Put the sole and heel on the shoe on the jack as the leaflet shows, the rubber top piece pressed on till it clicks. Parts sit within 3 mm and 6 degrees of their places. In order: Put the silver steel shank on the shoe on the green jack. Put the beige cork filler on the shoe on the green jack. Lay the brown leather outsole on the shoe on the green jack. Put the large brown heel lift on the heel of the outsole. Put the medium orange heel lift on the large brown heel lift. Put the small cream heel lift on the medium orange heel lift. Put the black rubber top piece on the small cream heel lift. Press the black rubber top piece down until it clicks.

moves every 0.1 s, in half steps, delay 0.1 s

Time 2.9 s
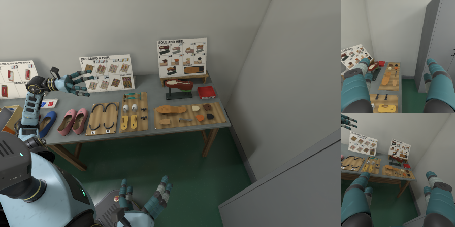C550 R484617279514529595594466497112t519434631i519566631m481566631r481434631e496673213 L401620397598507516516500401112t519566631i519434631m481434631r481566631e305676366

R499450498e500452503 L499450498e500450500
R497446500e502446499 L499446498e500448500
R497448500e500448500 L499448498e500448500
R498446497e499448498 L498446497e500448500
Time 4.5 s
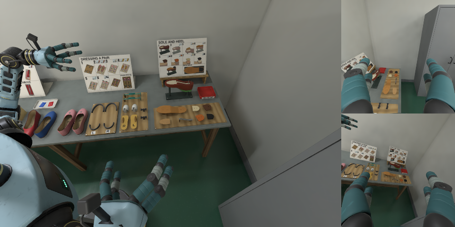C550 R484581279514529595594466497112t519434631i519566631m481566631r481434631e496638213 L401585397598507516516500401112t519566631i519434631m481434631r481566631e305641366

R498456497e499460506 L498456497e501458494
R498464497e499466508 L498464497e501464494
R499472498e499474506 L499472498e499472496
R499480498e498480501 L499480498e499480498
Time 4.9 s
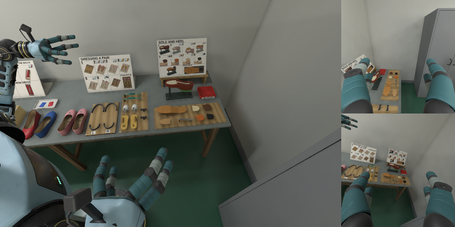C550 R484574279514529595594466497112t519434631i519566631m481566631r481434631e496630214 L401577397598507516516500401112t519566631i519434631m481434631r481566631e305633366

hold
hold
R498496497 L498496497
hold
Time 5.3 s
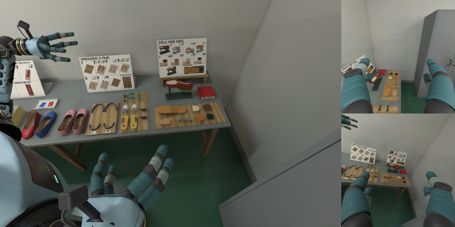C550 R484572279514529595594466497112t519434631i519566631m481566631r481434631e496628214 L401575398598507516516500401112t519566631i519434631m481434631r481566631e305631365

hold
hold
hold
B504499498
B511498496
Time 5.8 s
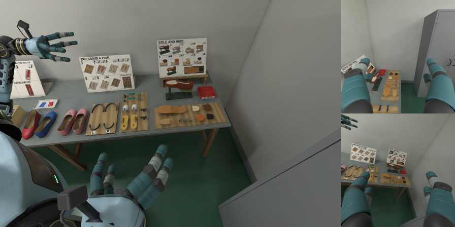C550 R484571279514529595594466497112t519434631i519566631m481566631r481434631e496628214 L401575397598507516516500401112t519566631i519434631m481434631r481566631e305631366

B519497494
B525496492
B531495490
B537494488
